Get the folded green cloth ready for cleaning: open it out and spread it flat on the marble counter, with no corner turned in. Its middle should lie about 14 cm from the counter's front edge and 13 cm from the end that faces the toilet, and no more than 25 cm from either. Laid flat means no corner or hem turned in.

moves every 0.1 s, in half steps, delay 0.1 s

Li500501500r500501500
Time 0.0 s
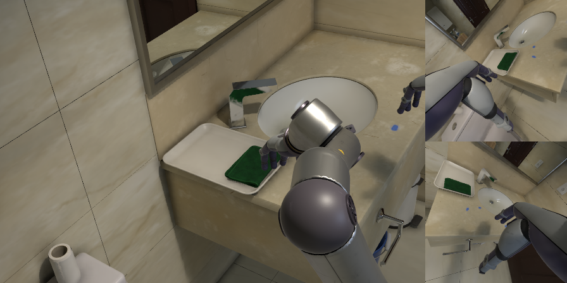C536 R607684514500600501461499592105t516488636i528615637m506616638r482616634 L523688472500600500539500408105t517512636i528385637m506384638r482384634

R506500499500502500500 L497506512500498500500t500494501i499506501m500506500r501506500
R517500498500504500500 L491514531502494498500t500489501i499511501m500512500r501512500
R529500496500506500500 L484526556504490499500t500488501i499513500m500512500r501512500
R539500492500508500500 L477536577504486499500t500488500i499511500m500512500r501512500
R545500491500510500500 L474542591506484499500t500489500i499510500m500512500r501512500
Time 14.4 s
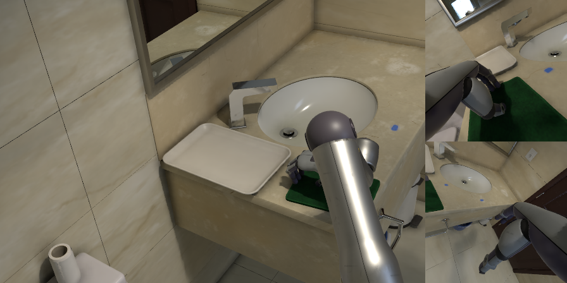C536 R653684506499600501495499600105t516488636i528615637m506616638r482616634 L543745539491595530583524449040t517476637i525420638m506419638r486419633

Lt500502501
hold
L497506503
L494506507t500503501
L492508510
L488508516
L486508517
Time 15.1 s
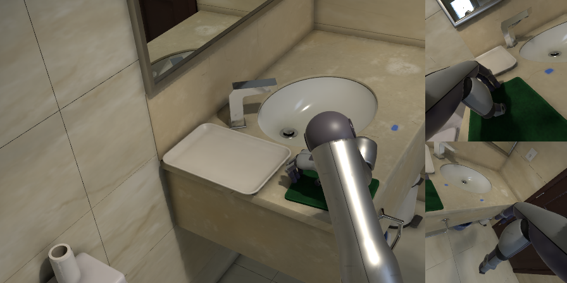C536 R653684506499600501495499600105t516488636i528615637m506616638r482616634 L542745541491595530583524449042t517478637i525420638m505419638r486419633

L486508517
L489510514t499501500
L494510509
Lt499500499
L498508502
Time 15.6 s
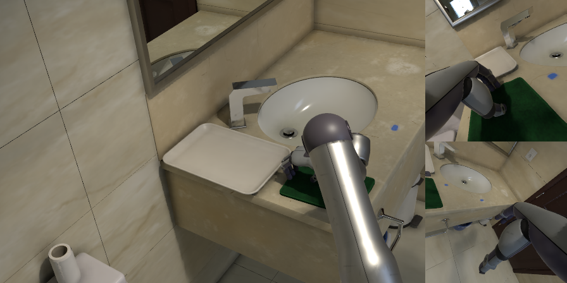C536 R653684506499600501495499600105t516488636i528615637m505616638r482616634 L539745544492595530583523449043t517479637i525420638m505419638r486419633

L498508502
hold
hold
L500490500
L500470500t499501501
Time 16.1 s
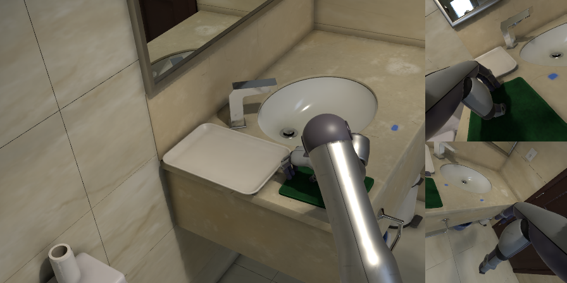C536 R653684506499600501495499600105t516488636i528615637m506616638r482616634 L539744544491595530583524449042t516478636i525420638m505419638r486419633

L507444497t499500501
L512426490t500499500
L522412484
L529408482
L531414480
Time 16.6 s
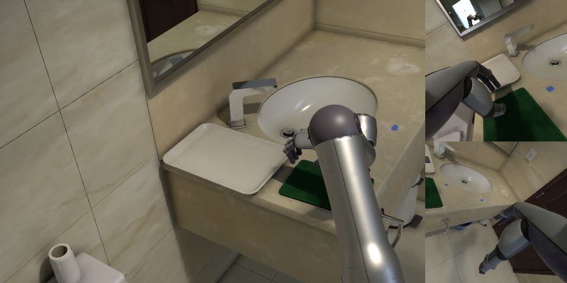C536 R653684506499600501495499600105t516488636i528615637m505616638r482616634 L543724541491595530583524449042t516478637i525420638m506419638r486419633

L527424481
L517452489
L505484497
hold
L500500500
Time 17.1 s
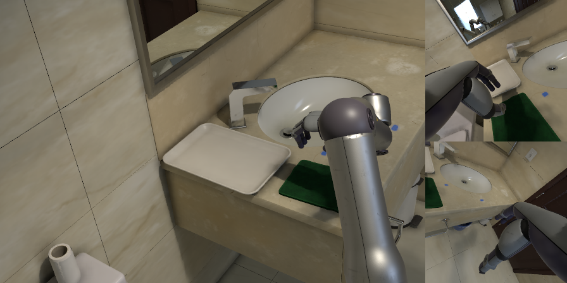C536 R653684506499600501495499600105t516488636i528615637m505616638r482616634 L547714539491595530583524449042t516478637i525420638m505419638r486419633

hold
hold
hold
hold
hold
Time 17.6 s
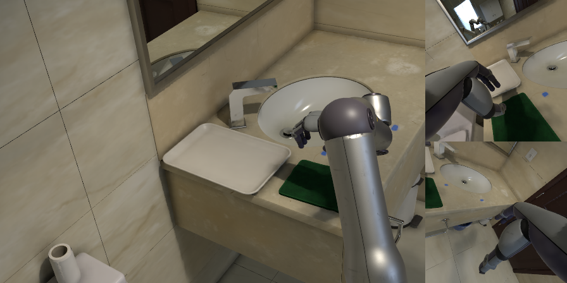C536 R653684506499600501495499600105t516488636i528615637m506616638r482616634 L547714539491595530583524449042t516478637i525420638m505419638r486419633

hold
hold
hold
hold
hold
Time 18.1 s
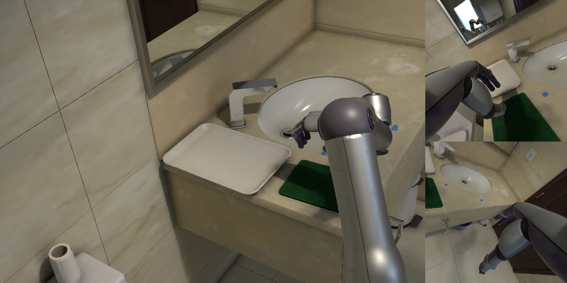C536 R653684506499600501495499600105t516488636i528615637m505616638r482616634 L547714539491595530583524449042t516478637i525420638m505419638r486419633

done
